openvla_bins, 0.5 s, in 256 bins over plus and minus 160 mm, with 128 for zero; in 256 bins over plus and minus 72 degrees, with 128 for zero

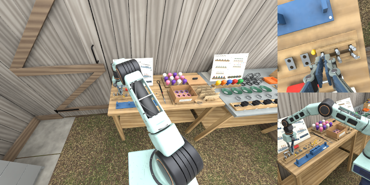R -176 -3 913, -1 68 73, -100 7 -7, 6. Base. Camera 725, 0 -69 -73

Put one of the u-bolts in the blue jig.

133 106 101 128 128 128 0 128 128 128
